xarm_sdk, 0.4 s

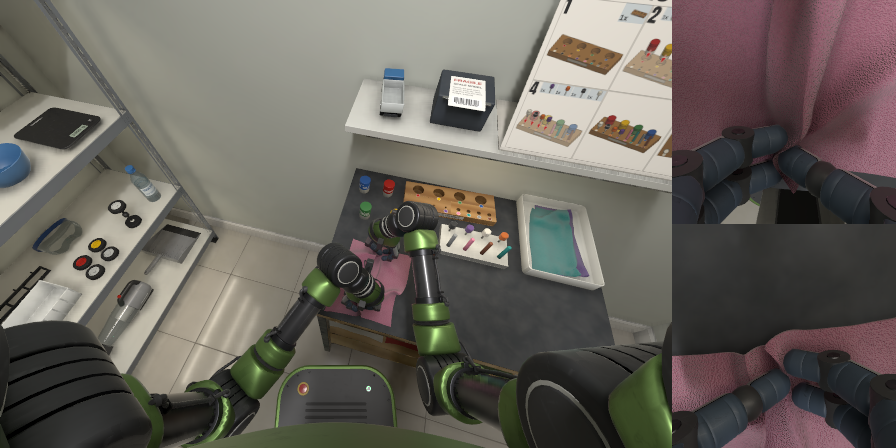R 489 -141 14, -3 -7 -100, -39 -92 7, 0, tips 0 -5 141, 12 8 144, -12 11 144. L 324 -64 31, 2 5 -100, -30 -95 -5, 0, tips 0 5 141, 12 -7 144, -12 -7 144. Base. Head 0 57. Camera 101 -1 787, 54 0 -84, 0 -100 0
right.set_servo_cartesian([489.3, -140.8, 14.2, 175.8, 0.0, -22.7])
right.set_gripper_position(0)
right.move_thumb(0.0, -5.2, 140.7)
right.move_index(11.5, 8.5, 143.6)
right.move_middle(-11.5, 11.5, 144.4)
left.set_servo_cartesian([324.1, -63.9, 31.4, -177.0, -0.2, -17.7])
left.set_gripper_position(0)
left.move_thumb(0.0, 5.4, 141.0)
left.move_index(11.5, -6.7, 144.0)
left.move_middle(-11.5, -7.2, 144.2)
base.move(0.0, 0.0, 0.0)
head.move(0.0, 57.3)

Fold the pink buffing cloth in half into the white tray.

right.set_servo_cartesian([490.3, -138.8, 20.6, 176.9, 0.0, -22.2])
right.move_thumb(0.0, 8.8, 132.7)
right.move_index(11.5, -3.8, 138.4)
right.move_middle(-11.5, -5.0, 138.0)
left.set_servo_cartesian([323.8, -64.6, 37.5, -177.1, -0.1, -17.7])
left.move_thumb(0.0, -10.1, 132.2)
left.move_index(11.5, 6.8, 137.6)
left.move_middle(-11.5, 6.2, 138.0)
base.move(-0.1, -0.1, 0.0)
